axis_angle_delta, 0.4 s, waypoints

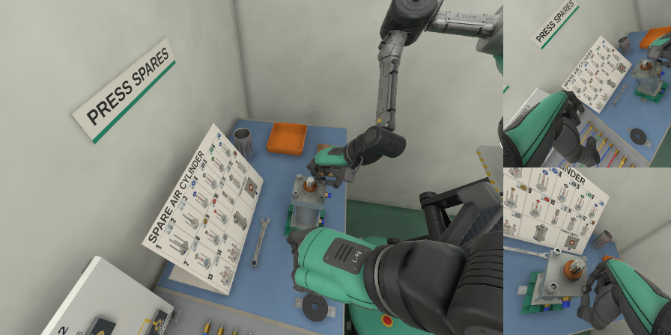R 440 4 180, -2 1 -100, 88 -48 -2, 8, tips 18 31 106, 18 63 108, 7 43 70, -9 40 61, -21 39 55. L 439 322 360, 1 0 -100, -91 42 0, 32, tips 16 -15 108, 16 -79 108, 6 -43 74, -10 -40 66, -21 -39 59. Base. Camera 475 453 729, 25 -63 -74, -96 -26 -10

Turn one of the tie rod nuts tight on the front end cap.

right position: 0.2 0.1 0.3; rotation: 0.02 -0.01 1.00 37.0; gripper: 0.1; thumb: 0.0 0.5 0.1; index: 0.1 -0.3 0.0; middle: 0.0 0.0 0.3; ring: 0.0 0.0 0.6; little: 0.0 0.0 0.5
left position: 0.0 0.0 0.2; rotation: 0.36 -0.92 0.11 0.2; thumb: 0.0 0.0 0.0; index: 0.0 0.0 0.0; middle: 0.0 0.0 0.0; ring: 0.0 0.0 0.0; little: 0.0 0.0 0.0
base: 0.0 0.0 0.0
